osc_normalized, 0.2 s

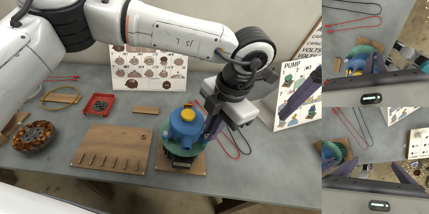R 441 -287 278, 0 0 -100, -11 -99 0, 128. L 407 -61 186, 0 0 -100, -79 -61 0, 12. Base. Head 15 48. Camera 146 21 560, 65 17 -74, 26 -97 0

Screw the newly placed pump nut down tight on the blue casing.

[0.000, 0.000, 0.000, 0.000, 0.000, 0.000, -1.00, -0.014, -0.004, 0.000, 0.000, 0.000, -0.456, 1.00, 0.000, 0.000, 0.000, 0.000, 0.000]
